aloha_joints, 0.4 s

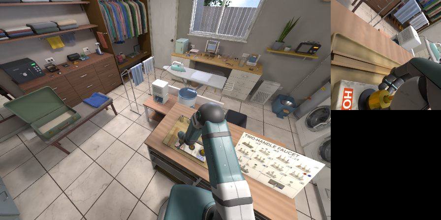R joints -25 56 115 -30 -18, 520 218 77, 12 -15 -98, 78 63 0, 32, tips 15 23 125, 24 70 125, 6 70 126. Torso joints 847. Base. Camera 17 199 941, 66 22 -71, 32 -95 0
[-0.435, 0.981, 2.011, -0.523, -0.311, 0.34, 0.015, 0.023, 0.125, 0.024, 0.070, 0.125, 0.006, 0.070, 0.126, 0.847, 0.000, 0.000, 0.000]

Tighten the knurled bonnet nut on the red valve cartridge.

[-0.427, 0.980, 2.004, -0.501, -0.223, 0.14, 0.016, 0.038, 0.121, 0.023, 0.062, 0.123, 0.006, 0.062, 0.123, 0.847, 0.000, 0.000, 0.000]
